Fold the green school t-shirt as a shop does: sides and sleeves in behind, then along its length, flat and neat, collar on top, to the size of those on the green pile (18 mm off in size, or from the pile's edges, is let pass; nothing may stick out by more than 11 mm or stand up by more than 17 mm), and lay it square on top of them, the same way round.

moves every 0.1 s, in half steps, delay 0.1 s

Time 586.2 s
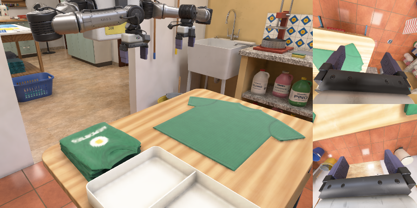C525 R477560492500600500428500431094e401523464 L541561569500600500572500570094e577524642

hold
R500504500 L500504500
R500514500e500514500 L500514500e500514500
R500526500e500528500 L500526500e500528500
R499538501e500538500 L500538500e500538500
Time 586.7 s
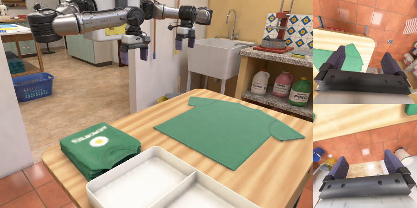C525 R477564492500600500428500431094e401526464 L541564569500600500572500570094e577527642

R500548500e500542500 L500546500e500542500
R500552500e500548500 L500552500e500546500
R500548500e500546500 L500548500e500546500
R500546500e500546500 L500546500e500546500
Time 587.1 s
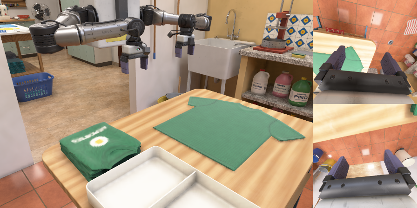C525 R477574492500600500428500431094e401536464 L541574569500600500572500570094e577536642

R500542500e500544500 L500544500e500546500
R500544500e500544500 L500544500e500546500
R500546500e500546500 L500546500e500546500
R500546500e500546500 L500546500e500546500
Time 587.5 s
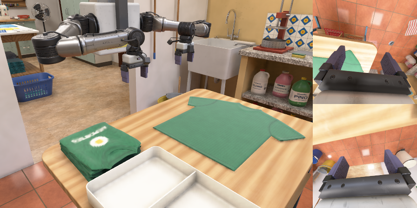C525 R477586492500600500428500431094e401546464 L541586569500600500572500570094e577547642

R500542500e500544500 L500544500e500544500
R500542500e500542500 L500542500e500542500
R500542500e500542500 L500540500e500542500
R500538500e500540500 L500538500e500540500
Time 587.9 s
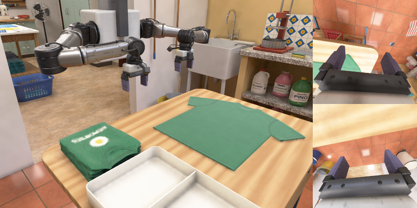C525 R477595492500600500428500431094e401555464 L541595569500600500572500570094e577556642

R500530500e500534500 L499530501e500534500
R500516500e501522499 L500516500e500524500
Le500510497
hold
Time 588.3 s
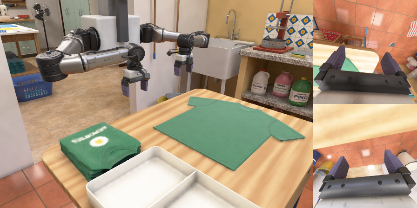C525 R477598492500600500428500431094e401560464 L541598569500600500572500570094e577561642

hold
hold
hold
R504504496500502500460 L501504496500506500460
R507506490500506500460 L502504491500512500460
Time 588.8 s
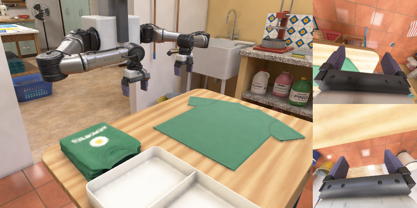C525 R477598492500600500428500431094e401560464 L541598569500600500572500569094e577561641

R511506485500510500460 L503506484500518500460
R513506482500512500500 L505508480500522500500
R516508479500514500460 L506508478500528500460
R517510478500514500460 L506508476500530500461
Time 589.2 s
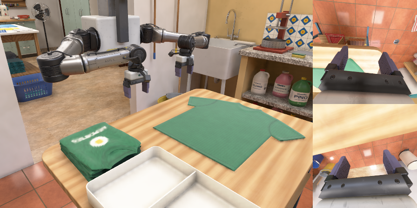C525 R480599489500600500423500437079e403561464 L542599566500600500582500558072e577562638

R519510476500516500463 L507510474500532500500
R518510474500516500500 L507510474500532500500
R517510475500516500500 L507510474500532500500
R519508476499516499500 L507508474499532499500
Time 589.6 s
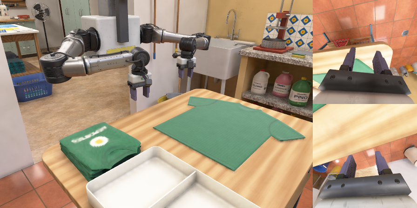C525 R484601483500600500416500446043e405562465 L543601560500600500593500536038e577563633

R519508476499516499500 L506508473499532499500
R517510475500516500500 L506510476500530500500
R517510475500516500500 L507510474500530500500
R519510476500516500500 L507508474500532500500e497498479
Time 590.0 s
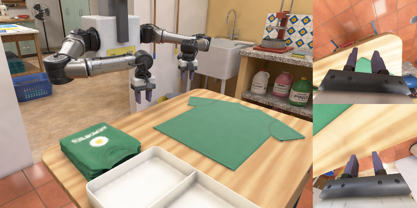C525 R488603478500600500410500457038e408563465 L545603554500600500599500513037e576564629

R519510476500514500500 L507508474500532500500e499496483
R517510475500516500500 L507508474500532500500e497496479
R517508475499516499500 L507510474500532500500
R519508476499516499500 L506510473497532500500
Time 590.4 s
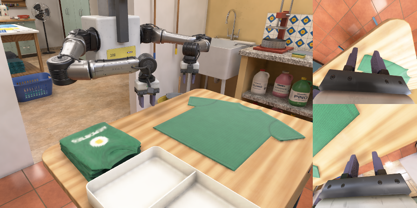C525 R492606473500600500405500468038e411564465 L547605549500600501599500488037e576564624

R519510476500516500500 L504510474497530500500
R519510476500516500500 L506508476500530500500
R519510476500516500500 L507508474500532500500
R517510475500516500500 L507510474500532500500
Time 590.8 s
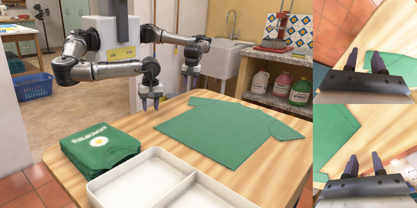C525 R496608468500600500402500480038e415565466 L548607543500600500594500465037e575565620

R517508475500516500500 L507510474500532500500
R519508476499514499500e519498503 L506510476500532500500
R519508476499514499500e519498503 L506508476500532500500
R517508475500516500500e521496503 L507508474499530499500
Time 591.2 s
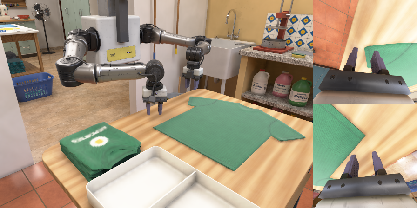C525 R500610462500600500400500491038e419565467 L549609538499600500582501443037e573565615

R519510476500516500500 L506508473499530499500
R519510476500516500500 L507508474500532500500
R516510476500514500500 L506508476500530500500
R515506481500512500500 L506508478500526500500
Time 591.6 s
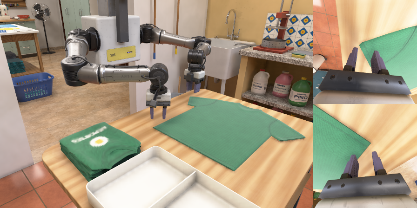C525 R504612457500600501400500504038e424566468 L551611532500600500567500425037e572566610

R511506485500510500500 L503506484500520500500
R508504488499508499500 L504504490499514499500
L503502494
hold
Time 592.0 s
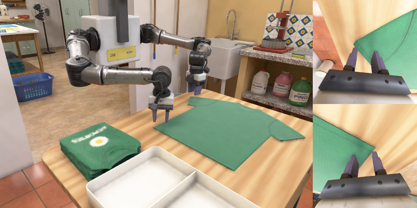C525 R506613454500600500401500511038e426566469 L552612529500600500556500417037e571566608

R500500500
hold
hold
R500504500 L499504501
R501508499 L499508501
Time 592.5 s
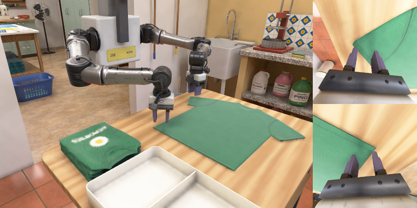C525 R506613454500600500401500510038e426566469 L552613529500600500556500417037e571566608

R503512500 L501512501
R503514500 L503514503
R503516500 L503516503
R504516498 L500518503
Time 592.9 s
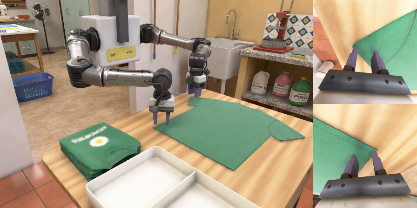C525 R507616454500600500401500511038e427568469 L552616529500600500556500417037e571567609

R503516497 L501518501
R501516499 L501516501
R501512501 L501512501501500501500
R501508501 L499508501
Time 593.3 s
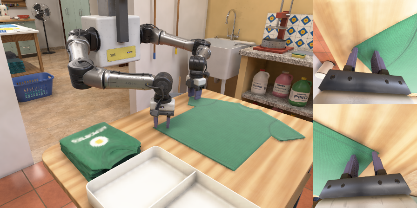C525 R507619453500600500401500510038e427569470 L552619529500600500556500417037e571569609

L500504500
R501502499500500503500
L500500500
R500500500500500500500
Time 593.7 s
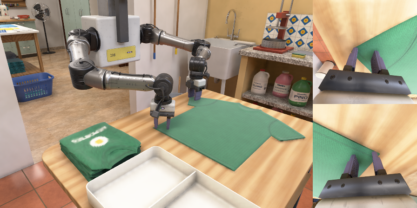C525 R508620453499600500401499510038e428569470 L552620529500600500556500417037e571570609

hold
hold
R500502500 L500504500
R501504501 L500506500
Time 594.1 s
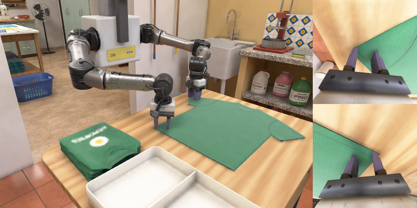C525 R507620453499600500401499510038e428570470 L552620529500600500556500417037e571570609

R501506501 L500508500
R500508500 L500508500
R500508500 L500510500
hold
hold
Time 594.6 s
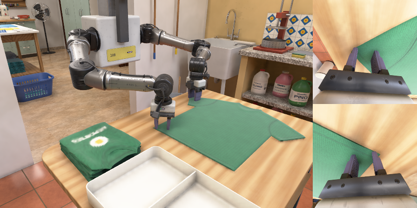C525 R508620453500600500401500510037e428570470 L552620529500600500556500417037e571570609

hold
hold
R499506501500500500490 L499508501500500500490
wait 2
L499506501
R496508502500500500497 L499506501501500499493
R496508502 L499508504
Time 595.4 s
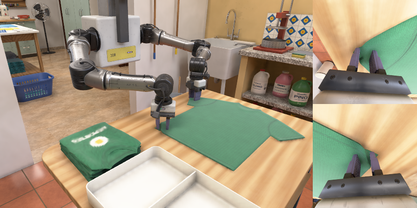C525 R508620453500600500401500510025e428570470 L553620529500600500556500417025e571570609

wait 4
L497510503
hold
hold
R496508502501500501490 L499508504501500501490
hold
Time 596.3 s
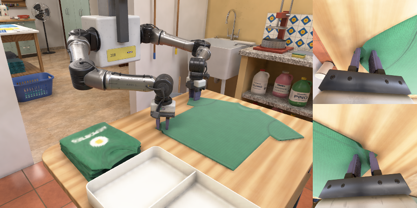C525 R508620453500600500401500510025e428570470 L553620529500600500556500417025e571570609

hold
L497510503
hold
hold
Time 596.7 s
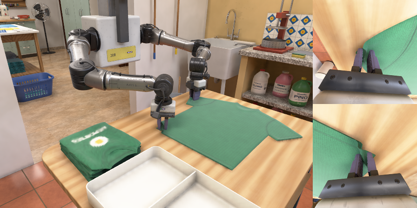C525 R508620453500600500401500510016e428570470 L553620529500600500556500417016e571570609

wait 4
R496508502500500500492 L499508504500500500492
R496508502500500500492 L499508504500500500492
R496508502501500501492 L497510503501500499492
hold
R496510502499500501494 L499510504501500501493
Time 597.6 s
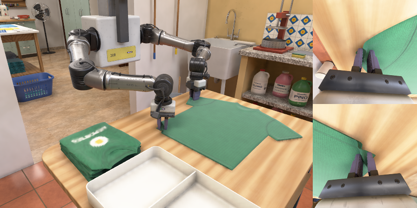C525 R508620453500600500401500510006e428570470 L553620529500600500556500417006e571570609

hold
hold
R496508502 L497508506501500499500
R496510502501500501500
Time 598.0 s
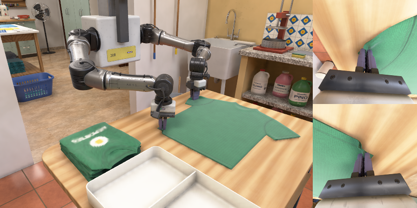C525 R508620453500600499401500510005e428570470 L553620529499600500556500417005e571570609

L499510504
hold
hold
hold
hold
hold
hold
hold
hold
hold
hold
hold
hold
hold
hold
hold
hold
hold
R496512502
hold
hold
R496510502
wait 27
R495506506 L496504507
R493500507 L493496510
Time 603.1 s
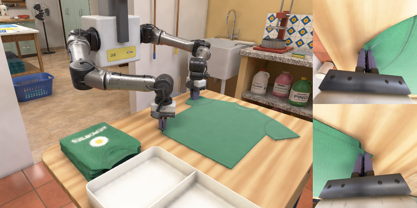C525 R508620453500600500401500510004e428570470 L552620529500600500556500417005e571570609

R491494510 L491488513
R488488513501502499500 L489482515
R487488518 L488484516
R483492519 L483490519
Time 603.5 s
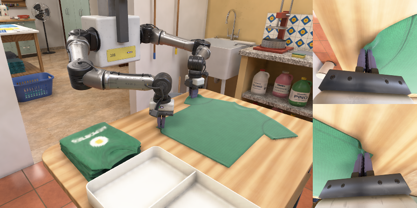C525 R506619456500600500401500511004e425570469 L550618532500600500556500417005e572569611

R479496524 L477494525
R476498527 L475496528
R475498528 L475498528
R476498530 L476498527
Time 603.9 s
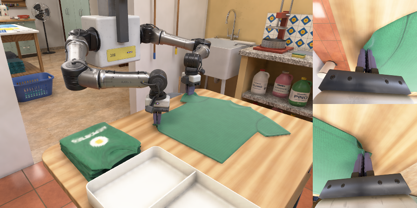C525 R501617461500600500401500511004e419570468 L546616537500600500556500417005e573569614

R476500527 L476498527
R476502527 L476500527
R476502527 L476502527
R476500527 L477502525
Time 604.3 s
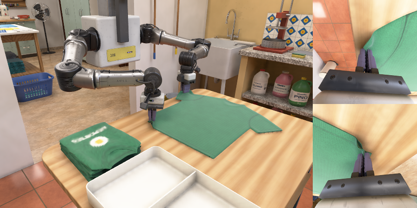C525 R496617467500600500401500511004e413571467 L540616543500600500556500417005e573570618

R477500525 L477500525
R477500525e481494497 L477500525
R476502527 L477500525
R476500527 L476500527501500501500
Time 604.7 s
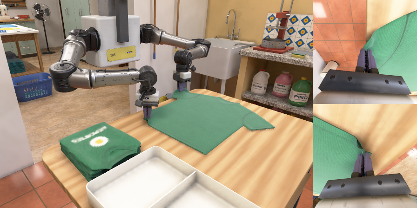C525 R491617473500600500401500511004e408570466 L535616548500600500556500417005e574570620

R477500525 L476502527
R477500525 L477500525
R477500528 L477500525
R476500527 L477500525e503496508
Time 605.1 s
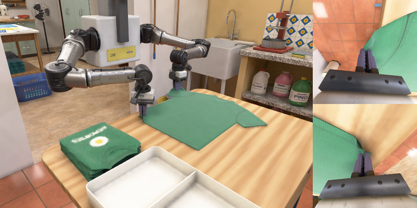C525 R485617479500600500401500511004e404571466 L529616555500600500556500417005e574571623

R477500525 L477500525
R477500525 L477500525
R477500525 L476500527
R476500527 L476500527
